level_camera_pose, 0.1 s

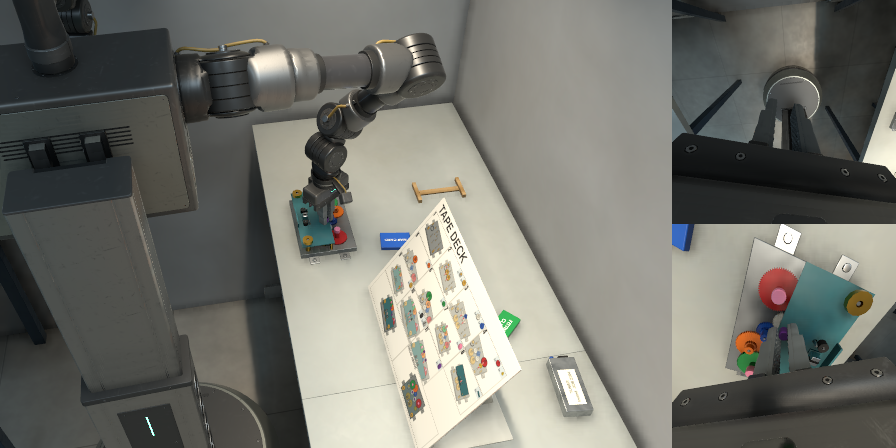R -13 1178 1164, 0 100 0, -69 0 -72, 11. L -545 916 1284, 0 100 0, 99 0 -12, 19. Base. Camera 1231, 1 72 70, 100 -1 0
R497794541500600500431500428011 L364729571500600500599500488019 B500500500

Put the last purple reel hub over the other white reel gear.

R497794541500600500431500428021
